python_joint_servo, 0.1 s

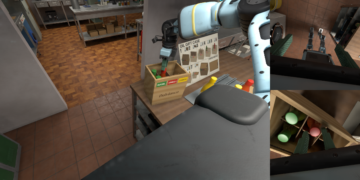R joints -40 132 21 75 -53 66 -27, 494 -508 1060, 0 -1 -100, 49 -87 1, 33. L joints 137 22 -84 76 -59 116 -117, 415 121 1383, 0 0 -100, 0 -100 0, 110. Torso joints 508. Base. Head -33 44. Camera 95 -45 1437, 60 -39 -70, -54 -84 0
right.servo_j([-0.690, 2.299, 0.360, 1.313, -0.926, 1.149, -0.467])
right.gripper.move(0.033)
left.servo_j([2.386, 0.387, -1.471, 1.322, -1.032, 2.018, -2.049])
left.gripper.move(0.110)
torso.move(0.508)
base.move(0.000, 0.000, 0.000)
head.move(-0.575, 0.768)

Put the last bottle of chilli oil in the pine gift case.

right.servo_j([-0.582, 2.299, 0.374, 1.299, -0.924, 1.268, -0.474])
left.servo_j([2.399, 0.386, -1.466, 1.322, -1.029, 2.023, -2.045])
torso.move(0.506)
head.move(-0.572, 0.766)
